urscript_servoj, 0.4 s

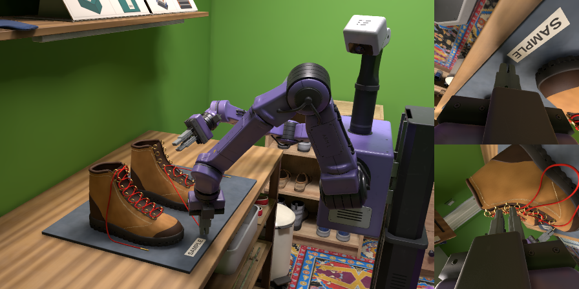R joints 69 33 123 95 -81 -56 113, 615 17 177, 43 80 -42, -48 -19 -85, 12. L joints 165 18 -5 126 6 -37 121, 427 260 36, 12 -23 -97, 87 48 0, 3. Torso joints 602. Base. Camera 58 1267 671, 30 -89 -34, -94 -33 4
servoj([1.2096, 0.5759, 2.1529, 1.6513, -1.4172, -0.9721, 1.9791]) # right
rq_move(222) # right
servoj([2.8802, 0.3203, -0.0842, 2.2057, 0.0973, -0.6425, 2.1164]) # left
rq_move(247) # left
set_torso([0.602])
set_base([0.000, 0.000, 0.0000])

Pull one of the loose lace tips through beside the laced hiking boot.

servoj([1.2115, 0.5767, 2.1526, 1.6489, -1.4124, -0.9767, 1.9783]) # right
servoj([2.8267, 0.2012, -0.0434, 2.1495, 0.1533, -0.6816, 2.2381]) # left
rq_move(173) # left
set_base([0.000, 0.000, -0.0002])
